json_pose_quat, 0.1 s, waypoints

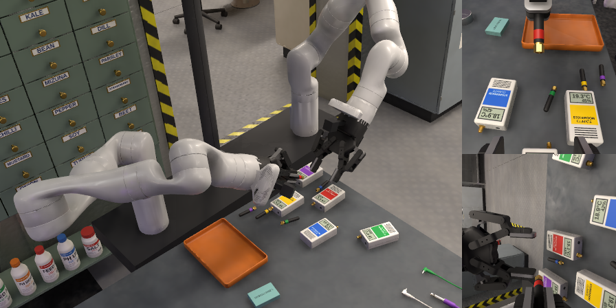R 484 -170 171, 0 82 -58, 0 -58 -82, 8. L 484 -41 113, -1 -72 -69, -100 1 0, 57. Camera 1182 -836 971, -65 47 -60, 65 76 -10
{"right": {"position": [0.484, -0.170, 0.171], "rotation": [0.460, -0.888, -0.001, 0.001], "gripper": 0.008}, "left": {"position": [0.484, -0.041, 0.113], "rotation": [0.280, 0.648, -0.652, 0.277], "gripper": 0.057}}

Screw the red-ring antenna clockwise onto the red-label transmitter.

{"right": {"rotation": [0.460, -0.888, 0.003, 0.002], "gripper": 0.000}, "left": {"position": [0.484, -0.013, 0.080], "rotation": [0.149, 0.684, -0.699, 0.146], "gripper": 0.064}}
